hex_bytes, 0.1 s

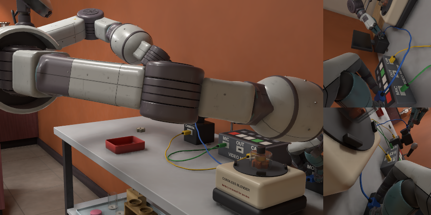R 433 399 1069, 39 88 28, -54 -3 84, 4, tips 22 41 152, 24 75 155, 9 56 80. L 156 275 1422, 50 76 41, -68 6 73, 7, tips 21 -39 153, 24 -77 154, 9 -56 78. Base. Camera 462, 0 19 98, 100 0 0

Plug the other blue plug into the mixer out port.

7EE7FC812800800800FFF8008008008067F57F3800800800800800800800800800FFF800800800800800800800800800800800800
